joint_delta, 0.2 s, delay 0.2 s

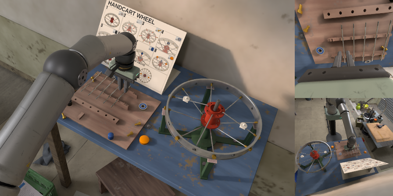R joints -6 67 0 53 0 61 6, 728 73 57, -1 0 -100, 1 100 0, 14. Torso joints 550. Camera 37 -334 916, 61 26 -75, 48 -87 9

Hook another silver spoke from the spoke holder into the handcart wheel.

R501517501502501474498500
